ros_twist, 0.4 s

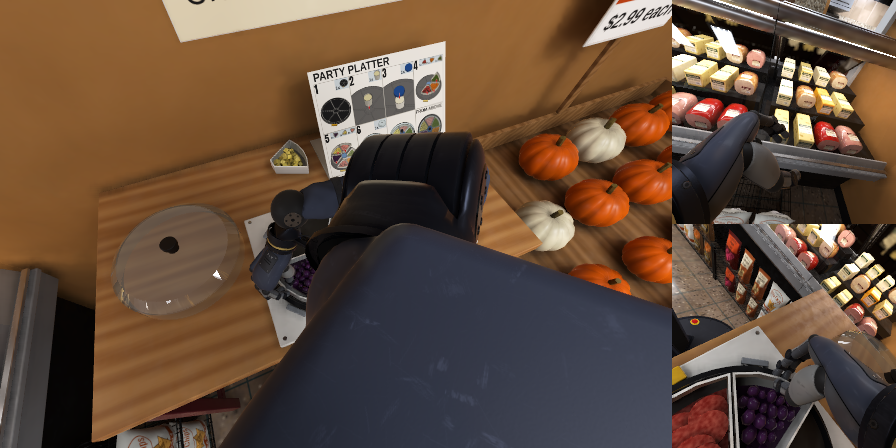R 267 -215 898, -13 -6 -99, 37 92 -11, 0, tips 16 36 123, 24 50 124, 7 52 124, -11 43 56, -22 41 51. L 498 372 1046, 70 -33 -64, -42 -91 0, 52, tips 15 -13 124, 24 -80 125, 6 -80 125, -10 -40 66, -22 -39 60. Base. Head -68 58. Camera 77 -63 1530, 20 -48 -85, -92 -38 0

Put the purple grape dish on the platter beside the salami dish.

right_twist: {linear: {x: 0.000, y: 0.000, z: 0.010}, angular: {x: 0.00, y: 0.00, z: 0.00}}
right_gripper: {position: 0.002}
right_thumb: {thumb_x: 0.000, thumb_y: 0.000, thumb_z: 0.000}
right_index: {index_x: 0.000, index_y: 0.003, index_z: 0.000}
right_middle: {middle_x: 0.000, middle_y: 0.002, middle_z: 0.000}
right_ring: {ring_x: 0.000, ring_y: 0.000, ring_z: 0.000}
right_little: {little_x: 0.000, little_y: 0.000, little_z: 0.000}
left_twist: {linear: {x: 0.000, y: 0.000, z: 0.000}, angular: {x: 0.00, y: 0.00, z: 0.00}}
left_gripper: {position: 0.052}
left_thumb: {thumb_x: 0.000, thumb_y: 0.000, thumb_z: 0.000}
left_index: {index_x: 0.000, index_y: 0.000, index_z: 0.000}
left_middle: {middle_x: 0.000, middle_y: 0.000, middle_z: 0.000}
left_ring: {ring_x: 0.000, ring_y: 0.000, ring_z: 0.000}
left_little: {little_x: 0.000, little_y: 0.000, little_z: 0.000}
cmd_vel: {linear: {x: 0.000, y: 0.000}, angular: {z: 0.000}}
head: {pan: 0.00, tilt: 0.00}
